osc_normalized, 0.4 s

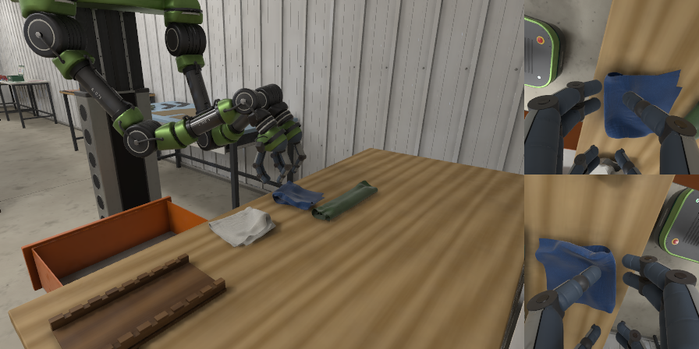R 612 129 936, 3 0 -100, -93 -37 -3, 24, tips 0 -21 145, 12 20 146, -12 20 147. L 585 234 936, 3 0 -100, 98 21 3, 24, tips 0 21 145, 12 -19 146, -12 -19 146. Base. Camera 1226 -561 1279, -65 68 -34, 73 69 -1

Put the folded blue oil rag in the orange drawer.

[0.021, 0.048, -0.082, -0.002, -0.007, 0.012, 0.62, 0.000, 0.000, 0.000, 0.000, 0.000, 0.000, 0.000, 0.000, 0.000, 0.022, -0.007, -0.077, 0.010, -0.016, 0.000, 0.62, 0.000, 0.000, 0.000, 0.000, 0.000, 0.000, 0.000, 0.000, 0.000, 0.000, 0.000, 0.000]
